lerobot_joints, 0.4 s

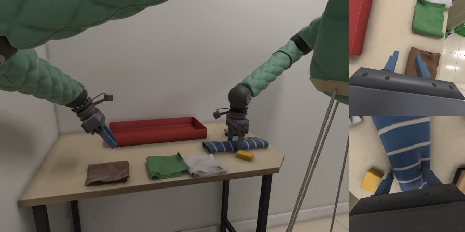R joints 67 40 -113 120 49 -70 31, 504 -106 17, 6 -3 -100, 88 -47 6, 76. L joints 59 58 -84 91 107 -69 -95, 702 342 90, -25 -48 -84, -88 47 0, 44. Torso joints 865. Base. Camera -55 697 417, 73 -62 -28, -65 -76 0
{"right_j1.pos": 67.0, "right_j2.pos": 39.6, "right_j3.pos": -113.4, "right_j4.pos": 120.4, "right_j5.pos": 49.2, "right_j6.pos": -70.4, "right_j7.pos": 30.9, "right_grip.pos": 69, "left_j1.pos": 58.5, "left_j2.pos": 57.7, "left_j3.pos": -83.5, "left_j4.pos": 90.9, "left_j5.pos": 107.1, "left_j6.pos": -69.3, "left_j7.pos": -95.3, "left_grip.pos": 40, "t1.pos": 865.1, "forward.pos": 0.0, "left.pos": 0.0, "turn_left.pos": 0.0}

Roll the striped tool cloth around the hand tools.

{"right_j1.pos": 67.2, "right_j2.pos": 39.8, "right_j3.pos": -113.3, "right_j4.pos": 119.9, "right_j5.pos": 49.8, "right_j6.pos": -70.2, "right_j7.pos": 30.1, "right_grip.pos": 60, "left_j1.pos": 58.5, "left_j2.pos": 57.7, "left_j3.pos": -83.5, "left_j4.pos": 90.9, "left_j5.pos": 107.1, "left_j6.pos": -69.3, "left_j7.pos": -95.3, "left_grip.pos": 40, "t1.pos": 865.0, "forward.pos": 0.0, "left.pos": 0.0, "turn_left.pos": 0.0}
